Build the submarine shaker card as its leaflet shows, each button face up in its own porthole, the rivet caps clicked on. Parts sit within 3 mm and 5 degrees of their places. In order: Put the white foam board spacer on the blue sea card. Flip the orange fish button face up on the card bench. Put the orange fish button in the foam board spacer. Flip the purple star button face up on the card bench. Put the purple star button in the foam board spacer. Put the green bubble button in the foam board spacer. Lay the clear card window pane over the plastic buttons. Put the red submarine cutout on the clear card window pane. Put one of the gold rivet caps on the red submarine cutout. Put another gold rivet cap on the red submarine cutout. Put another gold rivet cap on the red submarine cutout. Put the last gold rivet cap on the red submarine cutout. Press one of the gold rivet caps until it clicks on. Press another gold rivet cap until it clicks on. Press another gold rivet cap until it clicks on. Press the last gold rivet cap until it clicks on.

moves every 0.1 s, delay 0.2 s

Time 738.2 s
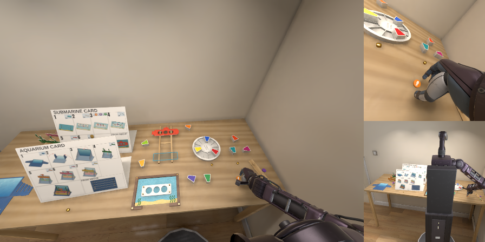C546 R578683321492600505533498594021t513516605i513563605m506537562r491534555l482533550e600599249

R498499500
hold
hold
hold
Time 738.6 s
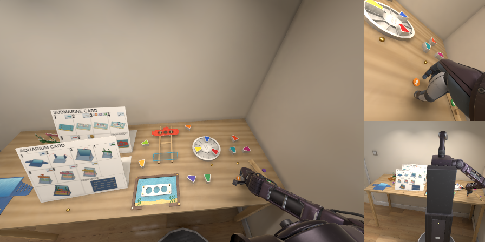C546 R578682320500600500530500595021t513516605i513563605m506537562r491534555l482533550e600598251

Rt500499500i500501500
Rt500494501i500508501
Rt500485501i500517501
Rt500478499i500522499
Rt500480497i500517497
Rt500487498
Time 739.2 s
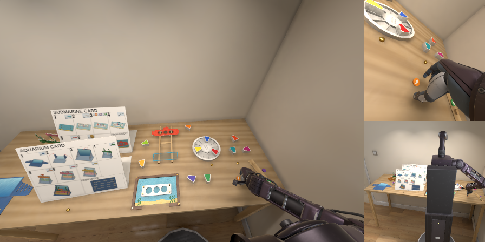C545 R578682320500600500530500595032t513509606i512572607m506537562r491534555l482533550e600598251

hold
hold
hold
R499507499t500508501i500494498
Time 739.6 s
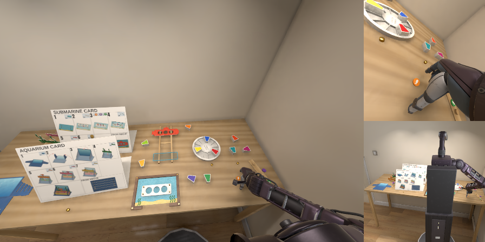C545 R578682320500600500530500595059t512489603i512585605m506537562r491534555l482533550e600598251

R499512498t500513498i500488491
R498510499t500515491i500488490
Rt500513487i501491488
Rt500510489i501491493
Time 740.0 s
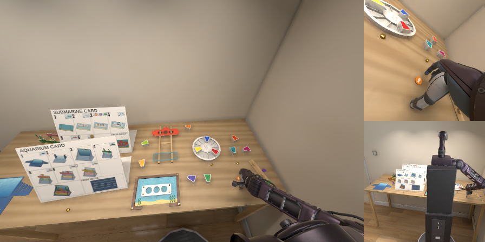C545 R578685320500600500530500595043t513500603i512574600m506537562r491534555l482533550e598600251

Rt501510494i501490496
Rt501505499i500499499
Rt500504499i500497499m500500498r500500499l501500499
Rt500503500i500498501m499500500r500499500l501500500
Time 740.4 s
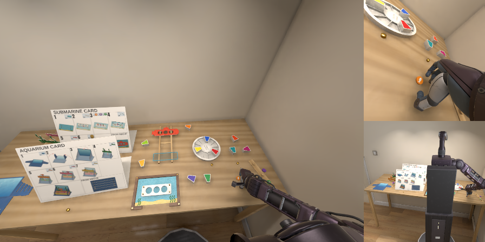C545 R578686320500600500530500595023t513514591i514563591m506537562r491534555l482533550e598601251

hold
Ri500498500m500500501r500500501
Ri500497499
Ri500499500
hold
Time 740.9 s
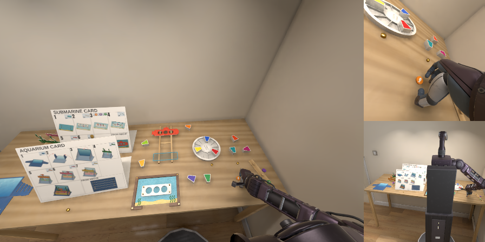C545 R578686320500600500530500595018t514518591i514560591m505537562r491534556l482533550e598601251

R500500501i500501500
R501503506
R503507510
R502510511
R501511508
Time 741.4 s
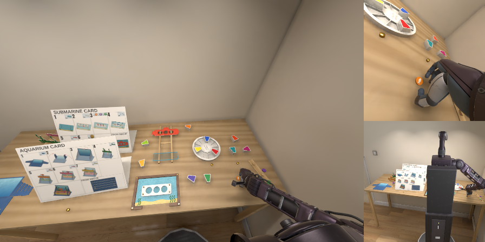C545 R578687322500600500530500595018t514518591i514560591m505537562r491534556l482533550e597601252

R500510504
R500508501
R499505500
R499502500
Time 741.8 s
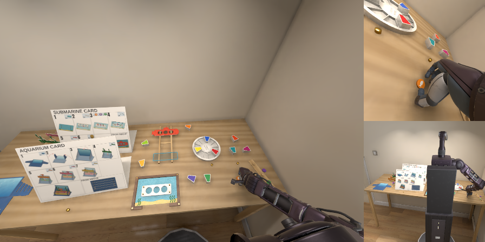C546 R579691324500600500530500595018t514518591i514561591m505537562r491534556l482533550e594604254

hold
hold
Ri500501501
hold
Rt501501500
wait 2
R499501499
R499502499
Ri499501502
hold
Rt499499500
